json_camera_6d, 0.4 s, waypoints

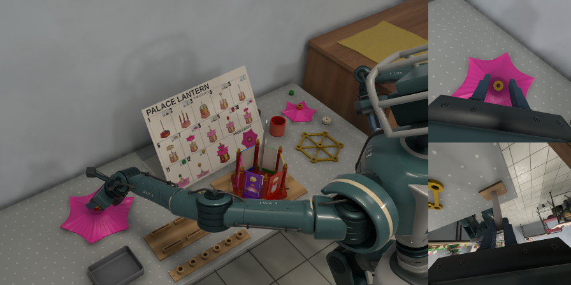R 578 -38 1658, 24 97 1, 94 -23 26, 15. L -363 175 1431, -62 35 70, 41 -61 68, 41. Base. Camera 1175, 2 -73 -68
{"right": {"position": [0.578, -0.038, 1.658], "rotation": [-0.254, 0.054, 0.966, 0.938, -0.231, 0.259], "gripper": 0.015}, "left": {"position": [-0.363, 0.175, 1.431], "rotation": [-0.664, -0.709, -0.236, 0.412, -0.611, 0.676], "gripper": 0.041}, "base": [0.000, 0.000, 0.000]}

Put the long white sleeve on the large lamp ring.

{"right": {"position": [0.574, -0.069, 1.627], "rotation": [-0.248, 0.051, 0.967, 0.941, -0.225, 0.253], "gripper": 0.000}, "left": {"position": [-0.363, 0.175, 1.431], "rotation": [-0.664, -0.710, -0.236, 0.412, -0.610, 0.677], "gripper": 0.041}, "base": [0.000, 0.000, 0.000]}
